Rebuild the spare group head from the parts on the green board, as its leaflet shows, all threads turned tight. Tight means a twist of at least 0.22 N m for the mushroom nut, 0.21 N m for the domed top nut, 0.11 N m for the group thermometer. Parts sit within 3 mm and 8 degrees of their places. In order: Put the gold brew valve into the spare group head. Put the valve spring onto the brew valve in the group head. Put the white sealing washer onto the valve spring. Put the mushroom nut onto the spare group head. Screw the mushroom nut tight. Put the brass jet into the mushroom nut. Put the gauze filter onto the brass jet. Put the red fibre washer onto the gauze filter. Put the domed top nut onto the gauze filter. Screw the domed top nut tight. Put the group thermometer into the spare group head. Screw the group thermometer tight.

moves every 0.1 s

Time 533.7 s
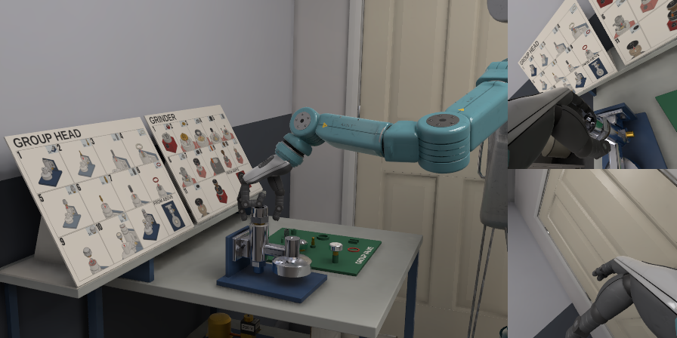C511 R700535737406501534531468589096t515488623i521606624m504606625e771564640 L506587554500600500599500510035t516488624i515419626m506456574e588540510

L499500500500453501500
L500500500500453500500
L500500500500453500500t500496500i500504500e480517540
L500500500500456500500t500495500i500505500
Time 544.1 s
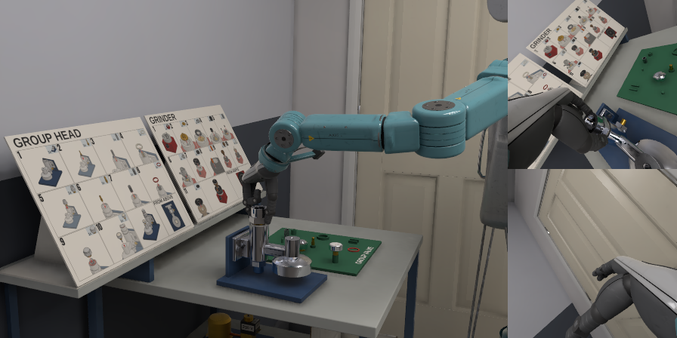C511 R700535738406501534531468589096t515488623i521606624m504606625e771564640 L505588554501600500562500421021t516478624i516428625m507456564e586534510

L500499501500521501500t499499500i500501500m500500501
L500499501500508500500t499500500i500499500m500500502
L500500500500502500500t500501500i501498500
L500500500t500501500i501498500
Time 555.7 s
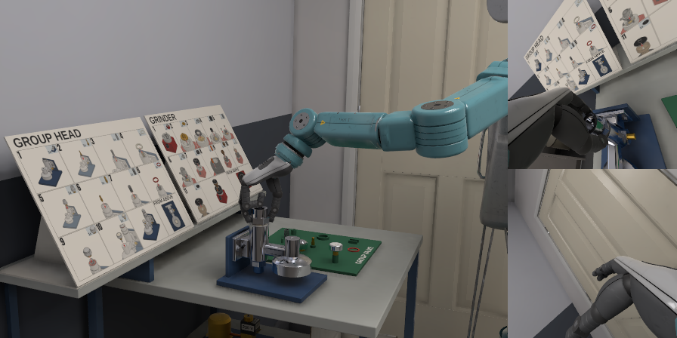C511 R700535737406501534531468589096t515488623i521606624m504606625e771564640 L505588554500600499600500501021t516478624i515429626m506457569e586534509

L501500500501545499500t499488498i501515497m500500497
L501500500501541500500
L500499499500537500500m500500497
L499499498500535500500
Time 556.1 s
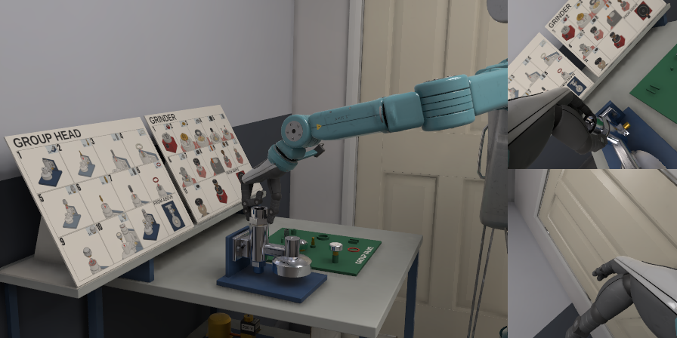C511 R700535738406501534531468589096t515488623i521606624m504606625e771564640 L505588554500600499584500446020t516478624i514429626m507457566e586522506

L499500498500536500500
L500500498500537500500t499490498i502514497m500500498
L500500500500528499500t499496499i501506499m500500499
L500500501500515499500t499500500i500499500m500500501
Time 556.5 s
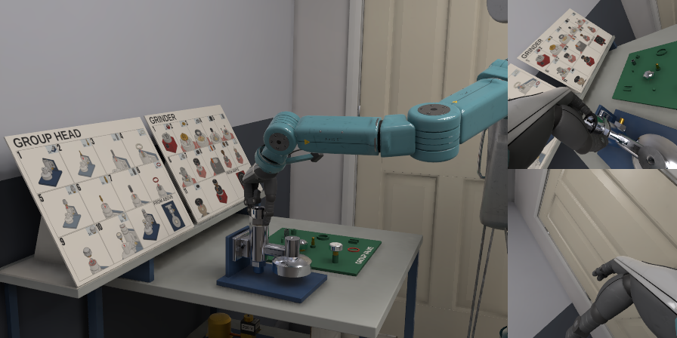C511 R700535738406501534531468589096t515488623i521606624m504606625e771564640 L505588554500600500553500415021t516479624i514429626m507457564e584536512

Lt500501500
Lt500501500i500498500
Lt499502500i500498500
Lt499504500i500496500
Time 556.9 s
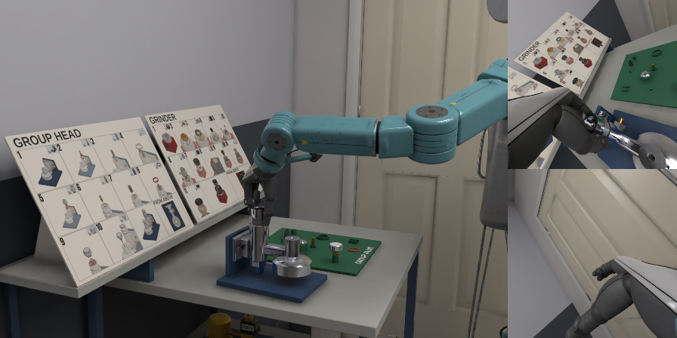C511 R700535737406501534531468589096t515488623i521606624m504606625e771564640 L505588554500600500551500414025t516481625i514426626m507457566e583537513

Lt499509500i500491500m500500504
L500500500500497500500m500500506
L501500500500491500500t500504500i501495499m500500506
L501500499500482500500m500500504
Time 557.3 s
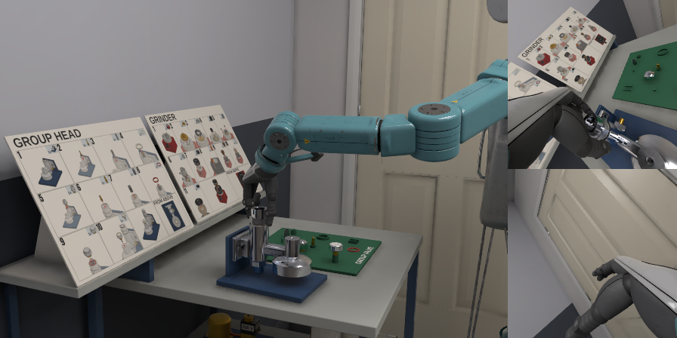C511 R700535738406501534531468589096t515488623i521606624m504606625e771564640 L505588554500600499559499419036t515488625i515418626m507457572e584536512

L500500499500472500500t500499500m500500503
L499499499500465500500
L500499501501464500500
L501500503501466500500i500501500
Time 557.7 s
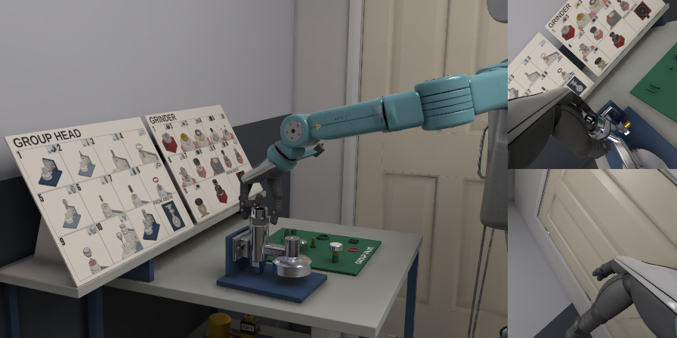C511 R700535737406501534531468589096t515488623i521606624m504606625e771564640 L505588554500600499590499456035t515488625i515418625m506457574e586522506

L501501502501464500500
L500501500501458500500
L498500499500453501500
L498499500500452501500
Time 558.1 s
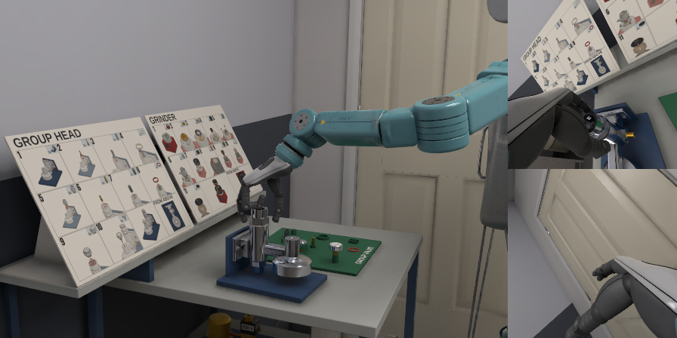C511 R700535737406501534531468589096t515488623i521606624m504606625e771564640 L505588554500600500599500516035t515488625i515419625m506457574e586532508

L499499500500453500500
L500500500499453500500
L501500501499454500500t500495500i500505500
L501500502500456500500
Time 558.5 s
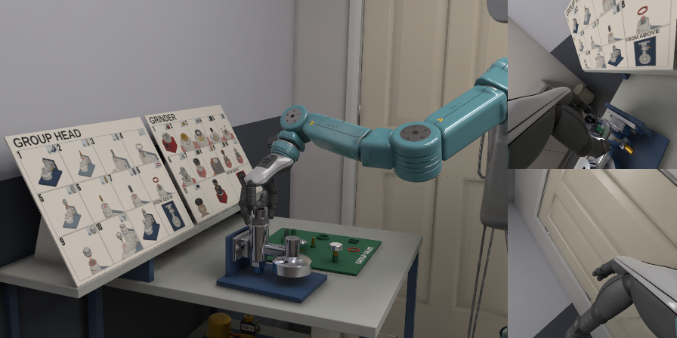C511 R700535737406501534531468589096t515488623i521606624m504606625e771564640 L505588554499600501568500573031t515485625i515421625m506457574e580547523

L501501501500465499500i500505500
L501501501499477499500t500496500i500505500
L501501500499488499500t500496500i500505500
L500500500t500496500i500504500
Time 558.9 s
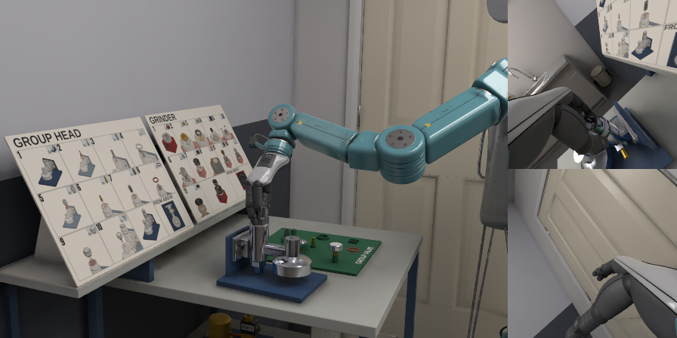C511 R700535738406501534531468589096t515488623i521606624m504606625e771564640 L505588554500600500543500590024t516481625i515427625m507457574e576550535

L500500500500503500500t499496500i500504500
L500500500500511500500t499495500i500499500
L500501500500522500500t499500500i500501500
L500501500500534500500t500496499i501505499m500500499e513487464
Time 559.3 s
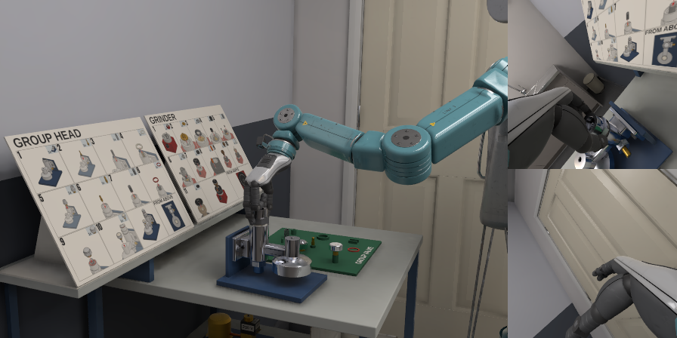C511 R700535738406501534531468589096t515488623i521606624m504606625e771564640 L505588554500600500562500578023t515479625i515426625m507457574e578550531

L500500499500543500500t500492498i501511498m500500497
L500500499500547499500t501487497i502513497
L500499500500548499500i501512498m500500497
L500499500501548500500m500500497
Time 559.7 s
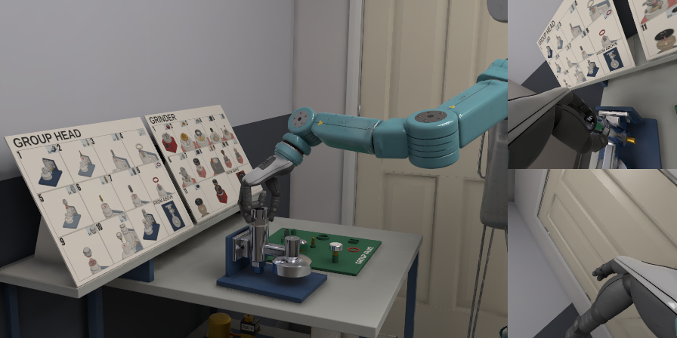C511 R700535738406501534531468589096t515488623i521606624m504606625e771564640 L505588554500600499597500522021t516478624i515428625m507457571e584539513

L501500500501547500500t499488498m500500497
L501499501501544500500m500500497e502451486
L500499501501541499500m500500497e499461496
L499499500501537500500
